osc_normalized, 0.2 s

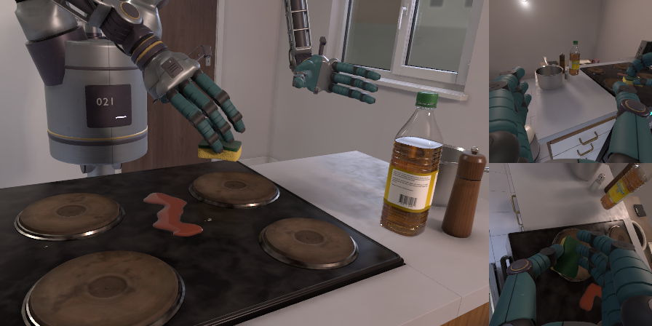R 732 119 110, 50 53 -69, 87 -29 41, 30, tips 0 -32 232, 37 26 235, 0 26 235, -37 30 235. L 623 567 202, 93 -37 -7, -36 -93 3, 202, tips 0 120 232, 37 -117 234, 0 -117 234, -37 -117 234. Camera 1601 -364 371, -80 51 -31, 52 85 6

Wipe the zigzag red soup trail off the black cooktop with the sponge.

[-0.022, -0.281, -0.005, 0.003, 0.002, -0.185, 0.73, 0.000, 0.000, 0.000, 0.000, 0.000, 0.000, 0.000, 0.000, 0.000, 0.000, 0.000, 0.000, 0.001, -0.003, 0.001, 0.000, 0.000, 0.000, -1.00, 0.000, 0.000, 0.000, 0.000, 0.000, 0.000, 0.000, 0.000, 0.000, 0.000, 0.000, 0.000]
